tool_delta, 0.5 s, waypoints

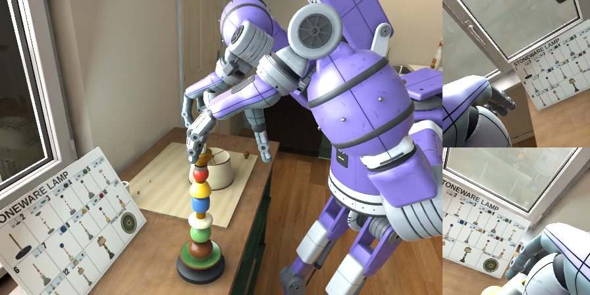R -40 286 691, -2 100 -4, -88 0 48, 21, tips 14 28 124, 24 63 125, 6 63 126, -10 43 56. L 23 240 475, 0 100 0, 100 0 -9, 96, tips 15 12 123, 21 -106 124, 4 -106 125, -13 -107 122. Base. Camera 722, 1 44 90, 100 -3 0

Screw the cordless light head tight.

R499500499516519388538t501482500i500521500m500521499r500498507 L500500499501499500500 B499500500
